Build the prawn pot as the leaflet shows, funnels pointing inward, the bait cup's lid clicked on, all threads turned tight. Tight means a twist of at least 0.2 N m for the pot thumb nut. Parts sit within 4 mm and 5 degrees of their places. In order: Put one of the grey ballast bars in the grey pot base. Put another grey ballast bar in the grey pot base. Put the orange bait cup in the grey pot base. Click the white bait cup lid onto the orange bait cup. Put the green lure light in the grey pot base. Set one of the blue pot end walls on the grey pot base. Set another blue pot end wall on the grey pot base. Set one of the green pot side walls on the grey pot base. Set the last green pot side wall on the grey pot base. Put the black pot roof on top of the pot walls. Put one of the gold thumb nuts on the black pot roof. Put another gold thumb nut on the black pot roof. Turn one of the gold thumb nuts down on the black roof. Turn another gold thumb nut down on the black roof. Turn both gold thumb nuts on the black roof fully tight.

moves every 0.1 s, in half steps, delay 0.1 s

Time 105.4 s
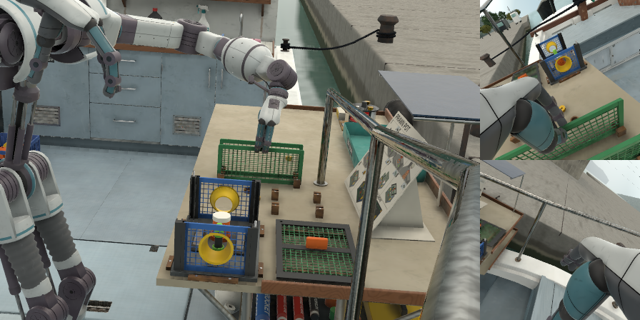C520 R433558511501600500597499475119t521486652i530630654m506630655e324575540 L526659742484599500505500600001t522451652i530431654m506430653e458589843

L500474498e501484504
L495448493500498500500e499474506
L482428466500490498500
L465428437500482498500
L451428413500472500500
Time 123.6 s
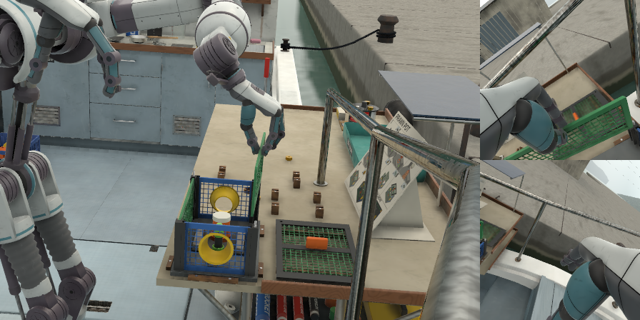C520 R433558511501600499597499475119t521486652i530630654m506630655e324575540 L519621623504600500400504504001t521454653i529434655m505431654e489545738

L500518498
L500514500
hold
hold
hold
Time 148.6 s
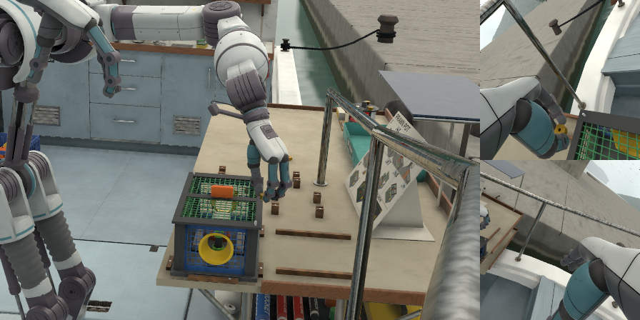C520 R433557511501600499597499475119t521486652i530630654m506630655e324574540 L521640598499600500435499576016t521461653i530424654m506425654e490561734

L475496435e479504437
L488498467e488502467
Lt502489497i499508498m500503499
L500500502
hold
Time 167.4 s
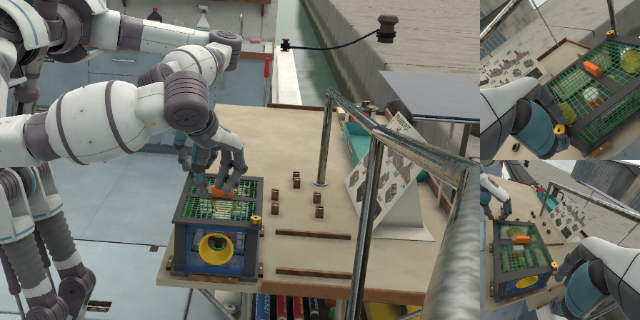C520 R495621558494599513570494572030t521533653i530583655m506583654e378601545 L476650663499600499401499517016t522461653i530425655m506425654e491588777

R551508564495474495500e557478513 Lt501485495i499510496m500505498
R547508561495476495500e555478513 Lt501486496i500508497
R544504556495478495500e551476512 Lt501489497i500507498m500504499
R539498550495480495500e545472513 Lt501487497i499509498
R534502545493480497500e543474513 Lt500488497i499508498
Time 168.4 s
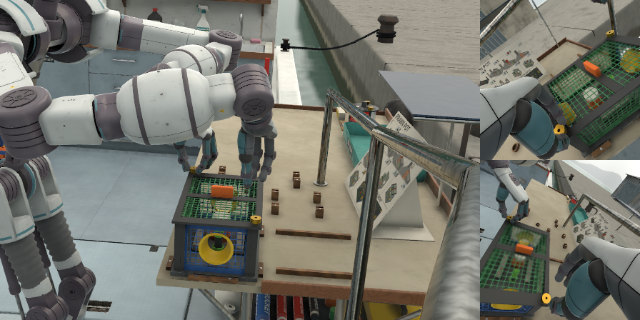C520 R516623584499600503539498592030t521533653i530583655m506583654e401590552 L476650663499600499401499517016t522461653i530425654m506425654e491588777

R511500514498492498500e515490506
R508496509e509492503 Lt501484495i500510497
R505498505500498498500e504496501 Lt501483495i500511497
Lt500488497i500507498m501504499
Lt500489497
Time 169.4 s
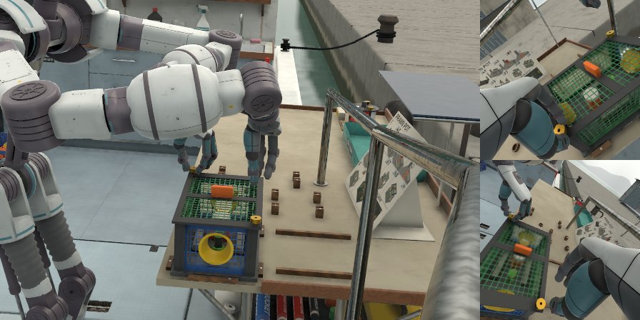C520 R518624587500600500534500594030t521533653i530583655m506583654e404588553 L476650663499600498401499517016t521461653i531425655m506425654e491588777

R504576499 Lt500488496i499508497
R502572500e496524503 Lt501487496m500505498
R500562500
R500550500
R500544502t500502500i500498500m500499500
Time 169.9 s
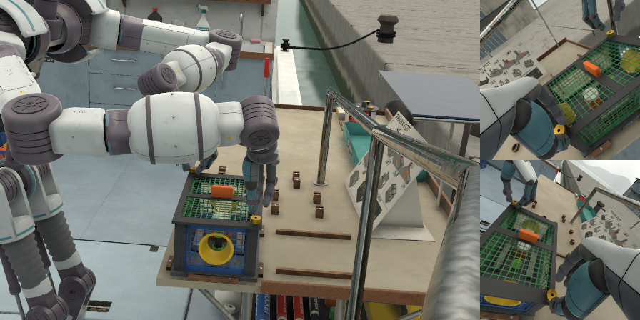C520 R519642587500600500534500594030t521533653i530583655m506583654e403594554 L476650663499600498401499517016t521461653i530425654m505425654e491588777

R500536500t500505500i500495500m500495500 Lt500489497i499507498m501504498
R500532500i500495500
R500520500t500504500i500495500m500495500
Rt500504500i500499500m500496500
Rt500502499i500497499m500500499
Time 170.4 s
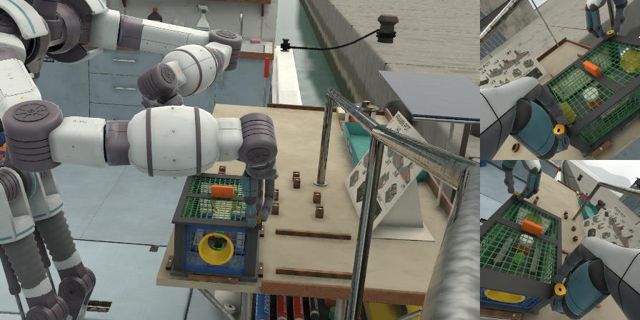C520 R519649587500600500534500594021t522537653i530579655m506579654e403598555 L476650663499600498401499517016t521461653i530425654m506425654e491588777

Rt501508498i500494498m500499499
Rt501512496i500491497m500498499
Rt501509498i500493498m500499500
Rt501509498i500493498m500498500
Rt501511497i499492498
Rm500498499
Rt501512497i499491498m500498499 Lt501488497i500508498
hold
R502502500500522500500 L500500502500520500500
R502502500500558500500e447492472 L503500504502558500500
R500502500500584500500 L503498506502584500500
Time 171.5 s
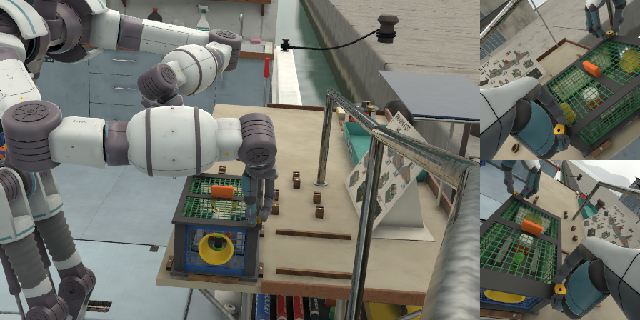C520 R519649587500600500538500593017t521539653i530577655m506576653e402598554 L476650663499600499402499521016t521461653i531425655m506424654e491588778

R498502502500588498500t501514496i500489497m500498500 L503498506502588500500t501485496i499509497m500505498e483466592
R500504502500584498500t502516495i500487496m500497499 L503500506500584500500t500484495i499510496
R500502500500580498500 L505500503498580500500i499511496m500506498e483468570
R500502500500576498500i499488496 L507500503498578502500
R500502502500574498500e477524498 L507498503498574502500
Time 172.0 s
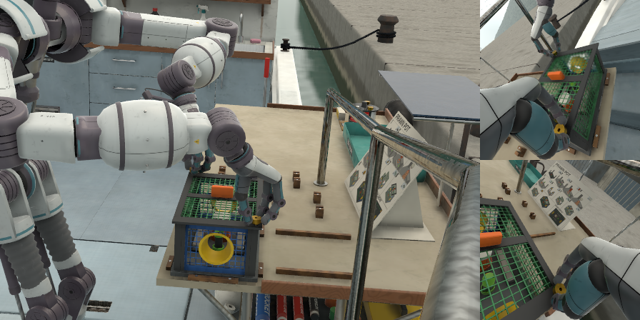C520 R518649587499600500589500546016t521540653i531577655m506575653e387595547 L476650664500600501439499580015t522461653i531425654m505425654e487580797

R502502502500570498500e489554510 L507498503498570502500
R502502502500568500500e501572518 L506500501498566502500e497450509
R502500500498566500500e510566523 L506498501498564502500
R502502500498564500500 L506498501498564500500
R502500500498564500500 L506498499500564500500
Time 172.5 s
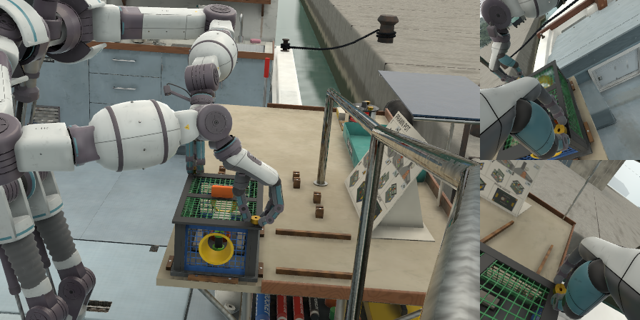C520 R518649587500600502599500488016t521540653i530577655m506576653e385606549 L476650664499600501495499600015t522461653i531425654m505425654e486570801

R502500500498564500500 L506498499500564500500e506548485
R502502500498566500500 L506498499500566502500e505578479
R502502500498574500500 L506500499500574502500t498484496
R502500500498582502500t502512497i499490497e569510535 L506500497500582500500t498488496i499508497m501504498
R502500500498590502500t501505499i500496499m500499500 L506500497500592500500t499495499i500503499m500502499
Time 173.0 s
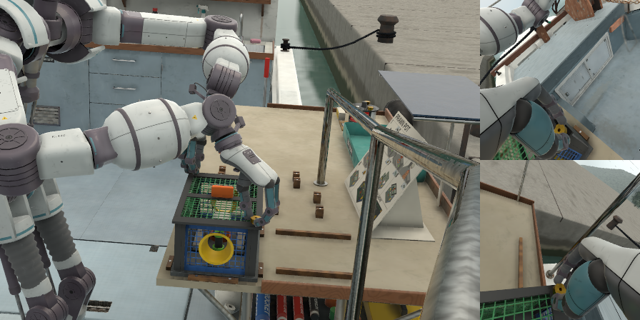C520 R519649588501600502577500436016t521540653i530577655m506575653e393612555 L476650664500600500550500587015t523461653i531425654m505425654e487580797

R502500500496594503500t500499500i500500499m500501500 L505500495502596500500t500501500i500500499m500500499e519522410
R500500500496568503500i500501500 L503498495502568502500i500499500m500499500
R500500500t500499500m500501500 L503498495502532502500t500501500
R498500498498506502500i500501500m500501500 Lt500500499m500498500
Rt500499500i500503500m500503500 Lt500503499i500499499m500497500
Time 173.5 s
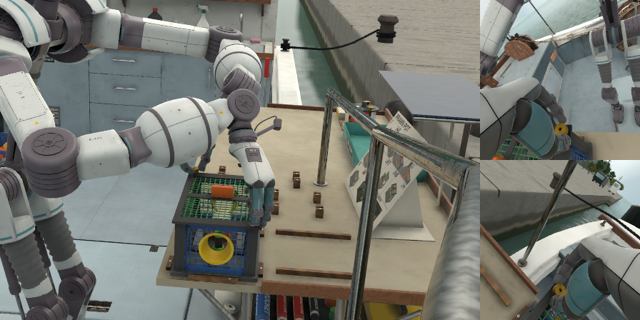C520 R519650588501600501526501404020t521537653i530579655m505576653e408616564 L477650664499600500590501543019t523462653i531421655m505424654e491585782

Rt500498499 Lt500503500m500497500
Ri500502500 Lt500503500i500498499
Rt500499500m500502500e501480492 Lt500501500i500499500
Re501458484 L500500500t500499500
Rt500499501m500502501e502444477 Li500500501
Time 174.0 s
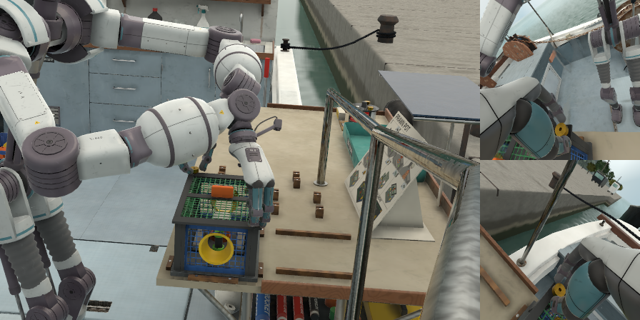C520 R519650588500600500526500404025t521535652i530582655m505579653e408614564 L477650664499600500591501542025t523466652i531420654m505421654e491585781

R498500500e503444479
Re503446481
Re503444483 Lt499501500i499499500m500498500
Rm500501500e504442487
Re504444489 Lt499501501m500498501
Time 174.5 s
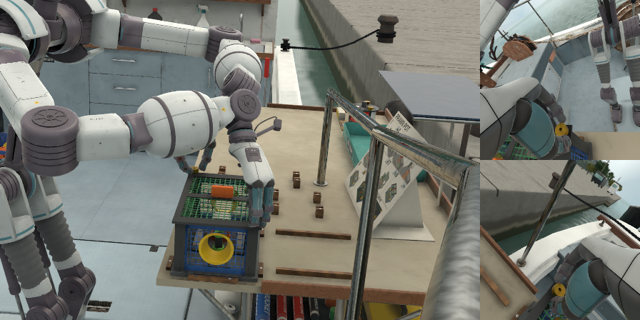C520 R519649588501600500526500404027t521534653i530582655m505581654e409601559 L477650664499600500591501542024t523465652i531420655m505421654e491585781

Re504442489
R498500498e505448491
Re503466495 Lt499500500m500499500
hold
hold
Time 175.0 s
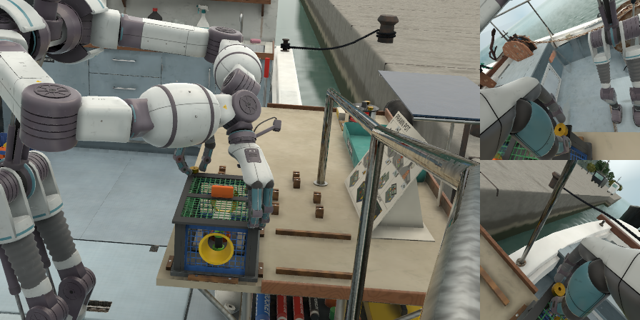C520 R518650588501600500526500404028t521534653i530582655m505582654e410588557 L477650664499600500591501542027t522466653i530419655m505418655e491585781

hold
hold
hold
R500500500500488500500 L500498500500490500500
R500496502502452502500 L498496502500464498500e494490539
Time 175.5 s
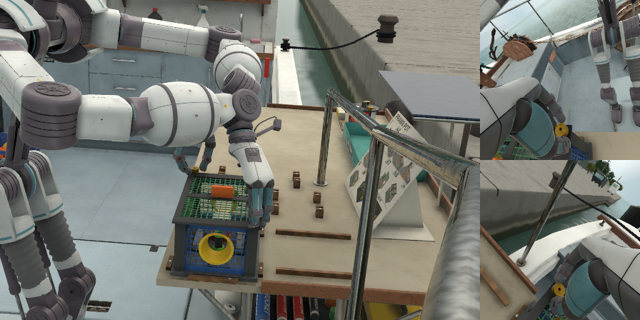C520 R519649588501600500526500404028t521534653i530582655m505582654e410588557 L477650664499600500591501542027t521466653i530419655m505418655e491585781

R500492500502418502500 L499492504500436498500
R498488498500396500500e411476452 L497492505498420498500e483474578
R494494501502388500500e409478454 L494494503498414500500e482466574
R496498499502394500500e419474463 L496496501498420500500
R497504496504406497500 L498500500498428500500
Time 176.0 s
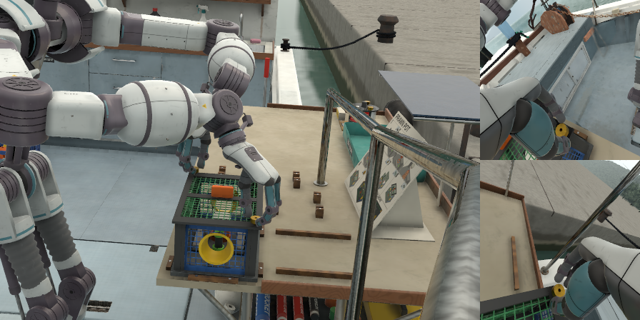C520 R519648588499600500574501433028t521534653i530582655m505582654e396584549 L477649664500600501564499577027t521466653i530418655m505418655e488580794

R501500496504416497500e454484481 L502500498498436500500
R500502498504422499500 L500500500498440500500
R500500498504428499500 L498500500498446500500e492516524
R500498498504430499500 L498498500498448498500e489554522
R499498496502432500500 L498502500500448498500e488580516
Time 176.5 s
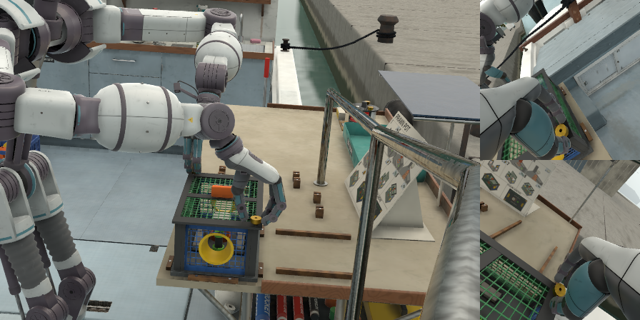C520 R518648588499600499600501503028t521534653i530582655m505582654e386581544 L476649664499600501511499599027t521466653i530418655m505418655e486575802

R502498498502432500500 L500500500500446498500e489580508
R502498498502432500500 L502500500500446498500
R502502498502430500500e533542517 L502500498500446498500
R502500498502420500500e547568529 L500498498500442498500
R502500498502410502500e568582543 L498500498500434500500
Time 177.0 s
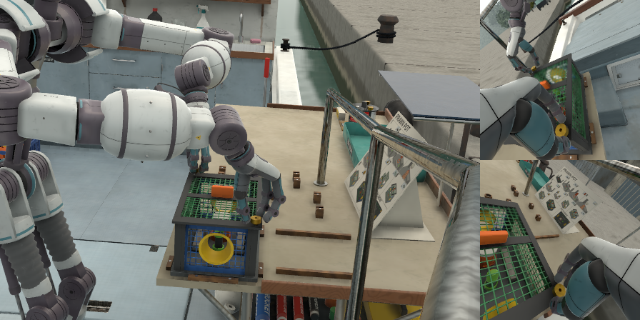C520 R518648587501600499578500563028t521534653i530582655m505582654e390585546 L476649664499600500462499592027t521466653i530418655m505418655e484590803

R500504498500402502500 L500504498502426500500
R502504498500394502500 L500504498502420500500
R504502497498388502500t501503500i499497500m500497500 L502502498502414498500t500497500i500503500m500503500
R504504499499382504500t501505500i499495500m500495500 L500504498502410498500t500495500i500505500m500505500e513538398
R502504502499414504500t500505500i500495500 L500504498504440497500t500495500i500505500m500505500
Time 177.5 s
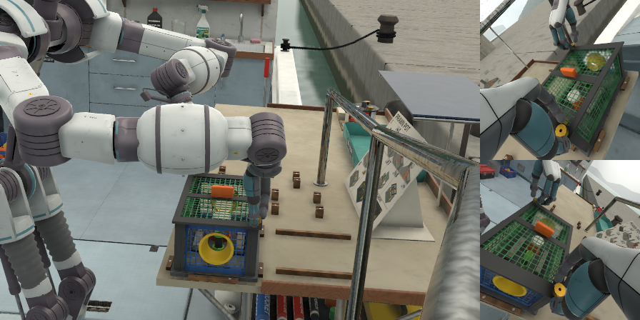C520 R519648586502600500504500600027t521534653i530582655m505582654e410596559 L476649664498600499414499551026t521465653i530419655m505418655e486598790

R500500502499500504500t500501500i500498500m501500500 L498504498504516497500t500498500i500501500m500501500
R496502499497578505500t500504498i500496498m500500499 L498504502504582497500t501493498i500504498m501501499e489466583
R492500499498610502500t501510497i500492497m500498499 L497500505502608498500t501486496i500507497m501502498
R494498501500608498500t502514495i500489496m500496498e388504434 L497496505500608500500t500485495i499508497m500503498e482452598
R500500502502600498500t502513496e397486440 L503498504498600502500t500486496i499510498m500505499
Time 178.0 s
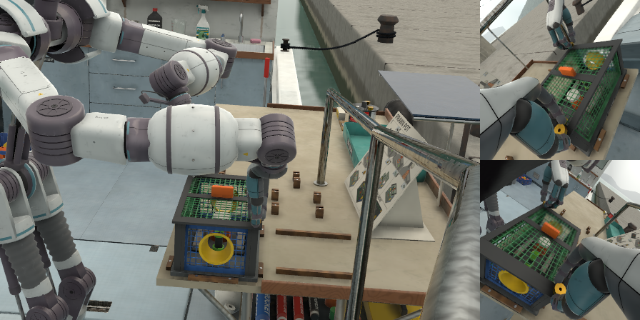C520 R518649587500600499511501599018t521540652i530578654m506579654e410597559 L476650664500600502424499565018t523461653i530423654m506422654e486596793

R500500502502592498500m501495498 L505498503498592502500i499510497m500506498
R500500502502586498500t502512497 L505498503498586502500e499446529
R500500502502580498500 L505498503498580502500t499487496
R500500502502576498500i499491498m500496499e452478478 L506498501498574502500
R500500502500574498500 L506498501498572502500
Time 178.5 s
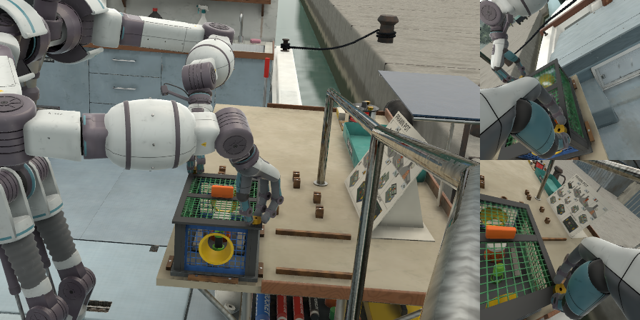C520 R518649587499600499578501563016t521541652i531577654m506578654e390593548 L476650664501600501492499600016t523460653i530424654m506423654e484585804

R502500502500574498500e472508492 L506498501498574502500
R502500502500574498500e482542503 L506498499500576502500e506546463
R502500502500576498500e494564513 L506498499500578502500e502584451
R504500501498584498500e512582524 L506498499500586502500e505590432
R504500501498596498500e533588537 L506498497500598500500
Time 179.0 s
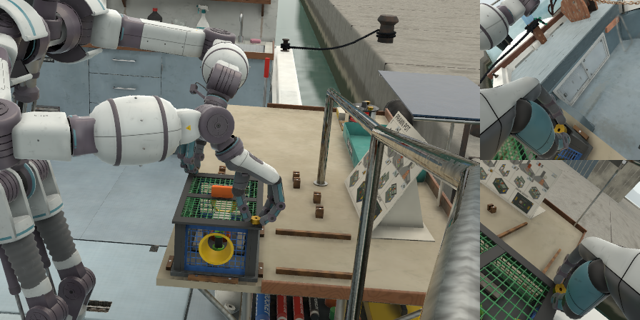C520 R518649588499600500599501511016t521541652i530578654m506578654e384598547 L476650665500600500547500588016t523460653i530423654m506423654e486592797

R504500499498606500500 L505498495502610500500
R506500499498616500500 L505496495502618500500t498488496
R506500499498620500500t501506499i499496499m500498499 L503498495502624502500t499494499i500505499m500502500e519488371
R504500499496622501500t500501500i500501500m500501500 L503498493502624500500t500499500i500501500m500499500
R502496500496566503500t500500499 L501494494502566500500t500501500i500499500
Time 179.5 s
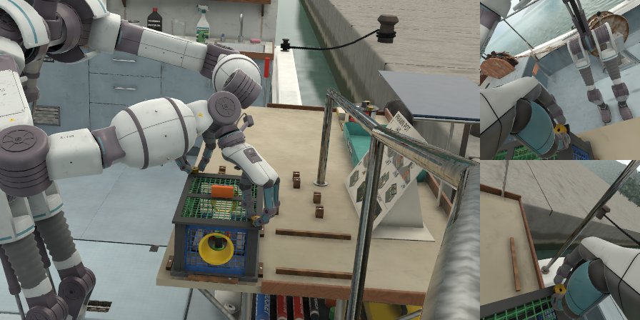C520 R519649588501600502564501423017t521540653i530577654m506577654e398614557 L477650665500600499600500509016t523460653i530423654m506423654e490598773

R500496500497474505500t500501499i500502500m500502500 L499494496502474500500e501498516
R496496499496404503500t500499500m500501500e426466443 L498494502502404500500t500501500i500500499m500499500
R490496500498380502500i500502500m500502500 L494494503500380500500t500502500i500500499m500498500
R492498501500382500500t499500500i500502500m500502500 L496496501498382500500m500498500e479506619
R496502499502392500500i500502500e430458457 L500498498496392501500t500502500
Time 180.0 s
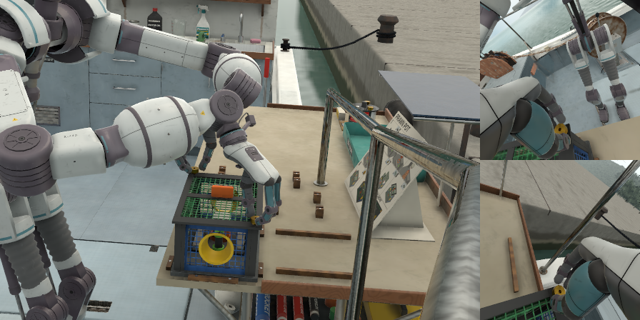C520 R519648588499600500578500437021t522537653i530579654m506580654e395611555 L477649665501600501596499529020t523462653i530420654m505421654e489598777

R500504498504402499500 L502498500496402501500e482476596
R499502496504410501500t500499500i500501500 L498500500496410503500t499502500e483470582
R500498498504414499500t500498500m500501500 L498496500496416501500
R500496498504418499500 L496498501496418501500
R500500498504418499500t500498500 L498498500496420499500e481516544
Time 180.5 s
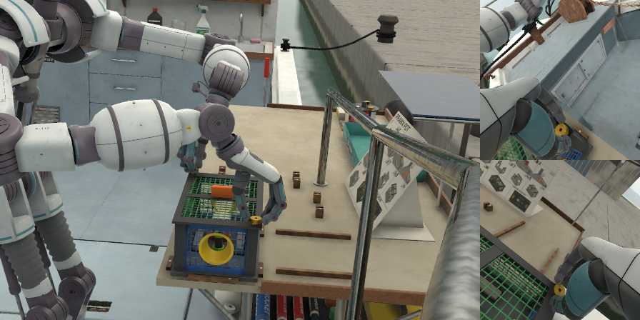C520 R518648587499600499599501515024t521536653i530581654m506581654e385604548 L477649664500600502543499590024t523464653i530420654m505419654e485593798

R500500498502418502500 L498500498498420498500e476562528
R502502498502416502500 L498502498498420498500i500499501e469606509
R504498499502412502500 L500500498498414498500m500499500e470612489
R504498499502406502500e581496535 L500500498500408498500t499501500
R502498500502398502500 L499498496500400498500
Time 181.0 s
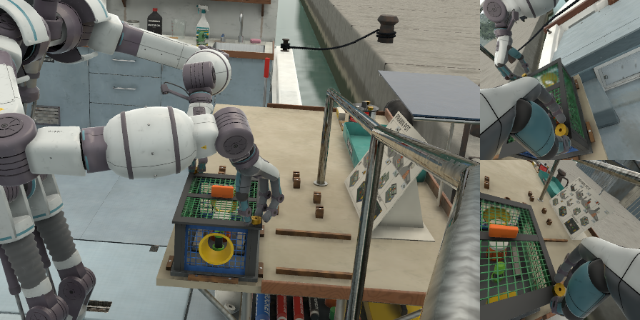C520 R518649587500600499565501576027t521535653i530582655m506582654e393605552 L476649664499600501474499597025t522465653i530419655m505419654e479608803

R502500498500392502500t500499500e609480555 L499500496500394498500i500501500
R504502499500384502500t500503500i500497500m500497500 L499504496500388498500t499497501i500504500m500503501
R506500499500380502500t500504500i500495500m500496500 L499506496502382498500t500496501i500506500m500504501
R505502503501434504500i499500500 L498504498504436497500t500495500m500505500
R501500504499526504500t500503501m500496501e482500487 L498502498504526497500t500498499i500502499m500500499e503484520
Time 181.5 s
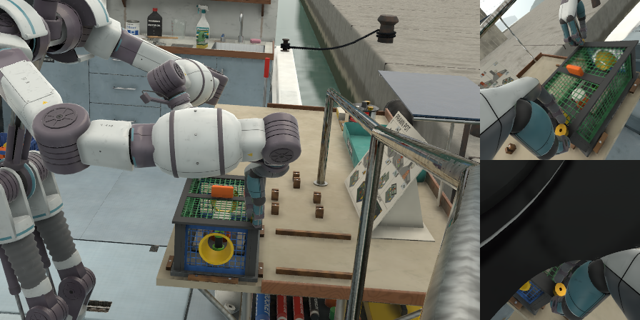C520 R519649586502600500479500598023t521536653i530580655m506580654e418601566 L476650664498600499407498538022t521464654i530422655m505420655e479622784

R494498501498592502500t500499500i500498499m500501500 L499500504504594497500t500493498i500504498m500501499
R492494501500612498500t501504499i500492499m500500499 L497498507502614498500t500487496i500506497m501502498
R497496505502610498500t501510497i500488498m500497498e386514438 L497498507498610500500t501485496i499508498e491448595
R501500504504602497500t502514496i499488497m500495498 L503498504496600503500i499511497m500503499
R502500502503594495500 L504498501496594503500t501488497i499513497m500505499
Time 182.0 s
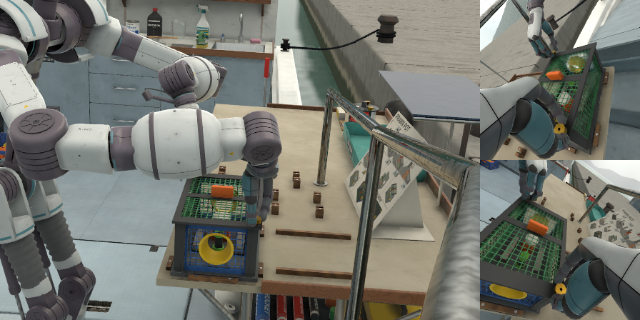C520 R518649587499600498536502593018t521540652i530578655m506579654e403604557 L475650664500600502443498582017t522459652i530422654m506422654e479615798

R502500500501588496500t501513497i499489497m501495499 L504498501498590502500i500513496e508452523
R502500500501584496500t500513496 L504498501498586502500m500503499
R502500500502582498500 L504498501498582502500t501488497i500510497e516466487
R502502502502582498500t500512496e467528495 L504498501500582502500t501490497i499509497
R502500502500584498500t500511497i500490497e484556513 L504498501500586502500t501491497i499508497m500502499
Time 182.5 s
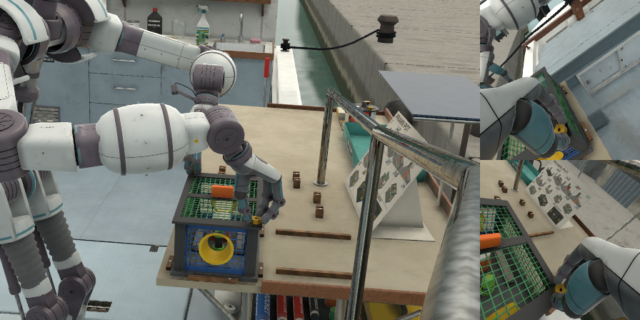C520 R518649587499600500590501543016t522541652i530577655m506577654e387602549 L476650664500600500515500599016t522460653i530423655m506423654e480605803

R502502500500588498500t500510497i500491497m500497498 L504498499500588502500t501492498i499507498e522490440
R504500499498590498500i500492497 L504498497500592502500i500510497
R504500499498594498500m500497499 L504498497500596502500t500490497i500511497e526492413
R504500499498602498500m500496499 L504498497502606502500
R504500497498612500500t501511497 L504498497502616500500t500491497i499509497
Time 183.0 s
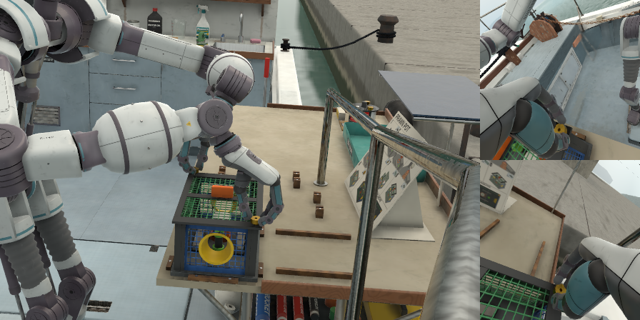C520 R519649588499600501595501469016t521540652i531576654m506577654e387612552 L476650665500600499579500562016t522460653i530423654m505423654e486603788

R504500497498620500500t501505499i499496499m500498499 L503498495502622500500t500496499i499504499m500501500e519482373
R504498497496622501500t499500500i500501500m500501500 L503498495502624500500t501500500i500499500m500501500
R502498500496590503500t500499500 L501496496502592500500t501501500m500499500
R500500502496544503500i500501500m500502500 L499498496502546500500
Rt501500500i500501500m500502500 Lt499501500i500500499m500498500
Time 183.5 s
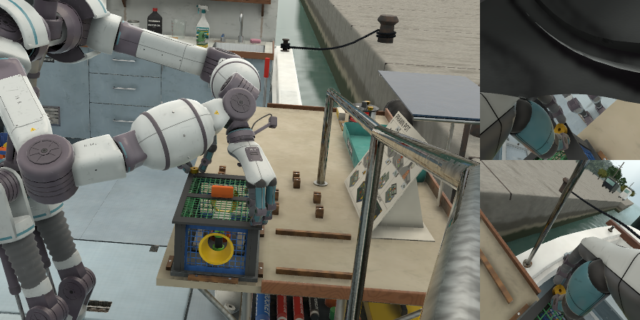C520 R519649588501600502531502405019t520538653i531577655m506578654e407620566 L477650664499600498596500471019t523461653i530421655m505423654e490600762

Rt501499500i500502500m500503500 L498498500502502500500t499502500i500499499m500498500
Rt501499499i500503500m500502500 Lt499504500i500498500m500497500
Li500498500m500498500
Rt500499500i500502500 Lm500499500
Rt500498501m500501500 Lm500499500
